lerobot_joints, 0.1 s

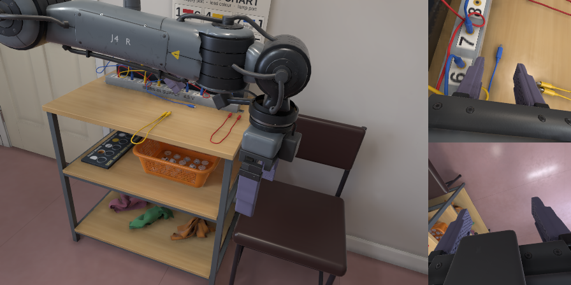R joints 19 -5 -16 71 2 -91 15, 524 -106 233, 0 0 -100, 0 -100 0, 94. L joints -49 34 -25 55 37 28 -119, -14 512 75, 69 11 -71, 17 -98 1, 46. Torso joints 696. Base. Camera 617 -513 564, -34 78 -52, 89 45 9
{"right_j1.pos": 18.8, "right_j2.pos": -5.4, "right_j3.pos": -15.7, "right_j4.pos": 71.0, "right_j5.pos": 1.8, "right_j6.pos": -90.5, "right_j7.pos": 14.8, "right_grip.pos": 100, "left_j1.pos": -49.1, "left_j2.pos": 33.7, "left_j3.pos": -24.7, "left_j4.pos": 55.4, "left_j5.pos": 36.8, "left_j6.pos": 27.9, "left_j7.pos": -118.6, "left_grip.pos": 49, "t1.pos": 695.8, "forward.pos": 0.0, "left.pos": 0.0, "turn_left.pos": 0.0}

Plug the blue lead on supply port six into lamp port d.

{"right_j1.pos": 18.8, "right_j2.pos": -5.4, "right_j3.pos": -15.7, "right_j4.pos": 71.0, "right_j5.pos": 1.8, "right_j6.pos": -90.5, "right_j7.pos": 14.8, "right_grip.pos": 100, "left_j1.pos": -47.9, "left_j2.pos": 31.9, "left_j3.pos": -24.3, "left_j4.pos": 53.0, "left_j5.pos": 37.6, "left_j6.pos": 29.1, "left_j7.pos": -118.9, "left_grip.pos": 49, "t1.pos": 695.8, "forward.pos": 0.0, "left.pos": 0.0, "turn_left.pos": 0.0}
